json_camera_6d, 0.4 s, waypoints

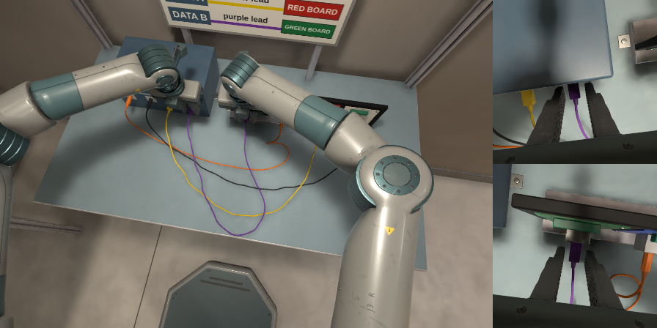R 1 -144 779, 4 15 99, 99 15 -6, 31. L -176 -172 793, 5 14 99, 98 16 -7, 31. Base. Camera 769, -2 -33 -94
{"right": {"position": [0.001, -0.144, 0.779], "rotation": [0.158, -0.978, 0.138, 0.987, 0.150, -0.063], "gripper": 0.031}, "left": {"position": [-0.176, -0.172, 0.793], "rotation": [0.168, -0.977, 0.130, 0.984, 0.160, -0.072], "gripper": 0.031}, "base": [0.000, 0.000, 0.000]}

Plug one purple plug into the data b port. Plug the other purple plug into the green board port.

{"right": {"position": [0.001, -0.145, 0.770], "rotation": [0.159, -0.977, 0.141, 0.987, 0.151, -0.063], "gripper": 0.031}, "left": {"position": [-0.177, -0.173, 0.786], "rotation": [0.168, -0.977, 0.133, 0.984, 0.160, -0.072], "gripper": 0.031}, "base": [0.000, 0.000, 0.000]}
